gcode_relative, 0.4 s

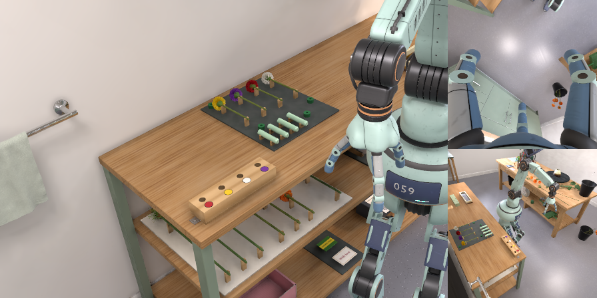R 420 -21 323, 0 0 -100, 0 100 0, 142, tips 0 -82 147, 71 41 147, -71 41 147. Base. Camera 1222 197 1001, -67 -46 -59, -51 86 -10

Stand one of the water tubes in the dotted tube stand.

G91 G1 X-38.5 Y-28.5 Z-15.9 A-0.1 B2.0 C-5.1 S119.8
M100 (thumb) 0.0 14.3 -0.2
M100 (index) -13.2 -7.5 -0.2
M100 (middle) 13.1 -7.5 -0.2
